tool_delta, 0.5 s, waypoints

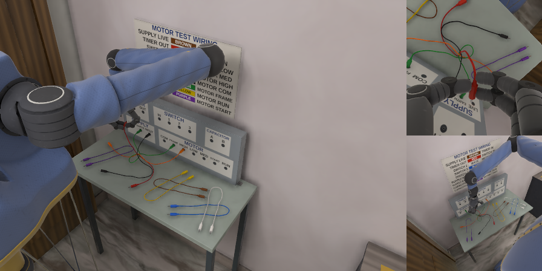R -348 955 1302, -1 99 10, -100 -1 -1, 4, tips 0 -15 158, 15 11 159, -15 12 159. Camera 1178, 2 61 79, 100 -3 0

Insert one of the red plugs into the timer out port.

R421472507507497556496t500518488i500486492m500484491
